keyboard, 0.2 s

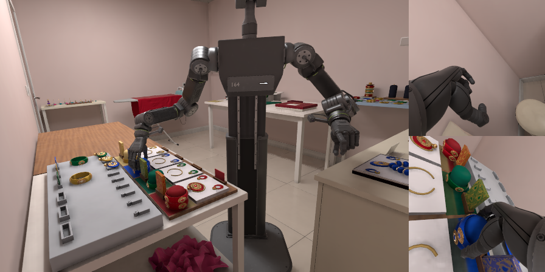R -290 370 929, 0 100 1, -19 1 -98, 73, tips 12 -3 104, 17 82 105, 4 82 105, -10 78 102, -24 78 91. L 387 254 632, -10 93 -36, 26 37 89, 32, tips 13 -9 91, 13 -70 92, 6 -37 62, -8 -34 55, -18 -33 49. Base. Camera 378, -1 27 96, 100 5 0

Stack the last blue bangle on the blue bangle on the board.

R> r7 z5 thumb 0 -5 0 index 0 5 0 middle 0 5 0 ring 0 5 0 little 0 4 -2 L> x1
